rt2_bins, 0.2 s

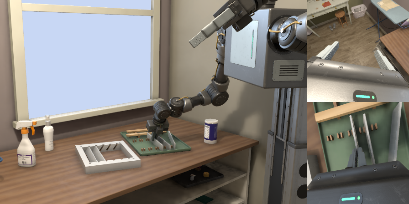R 362 -526 40, 8 -50 -86, -99 -15 0, 5. L 474 496 610, 79 7 -61, -9 -97 -23, 110. Base. Camera 742 1266 630, -20 -96 -21, -98 20 1

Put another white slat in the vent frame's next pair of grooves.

0 128 128 137 128 128 128 255 128 128 128 128 128 128 0 128 128 128
